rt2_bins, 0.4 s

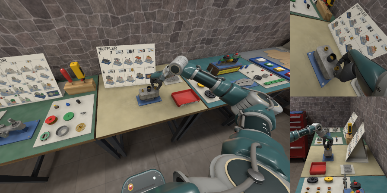R 560 -220 106, 1 0 -100, 85 53 1, 9, tips 15 30 124, 16 63 125, 6 44 64, -10 41 57, -22 41 52. Base. Head -16 49. Camera 128 -26 546, 63 -18 -75, -28 -96 0

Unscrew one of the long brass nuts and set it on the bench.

0 131 119 128 128 128 128 233 128 128 128 128 128 128 128 128 132 128 127 132 128 128 131 128 128 128 128 128
